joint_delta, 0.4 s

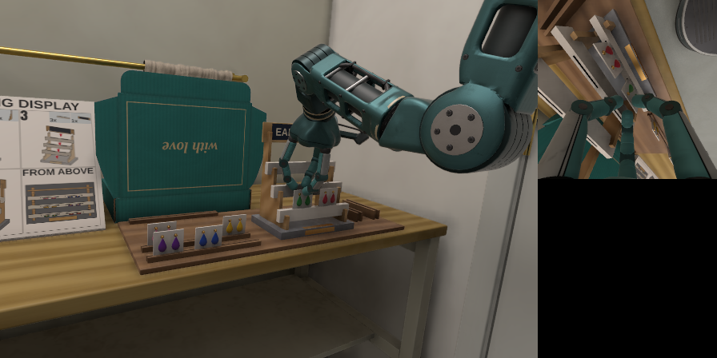R joints -13 8 107 -39 -83 -115, 504 23 113, 26 2 -97, -57 81 -14, 16, tips 0 -16 152, 14 8 153, -14 8 152. Torso joints 748. Base. Camera -99 390 254, 89 -42 -19, -42 -90 6

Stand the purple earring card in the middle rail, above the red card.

R445518501477443519502t500499500i501500500m499501500 B500500500
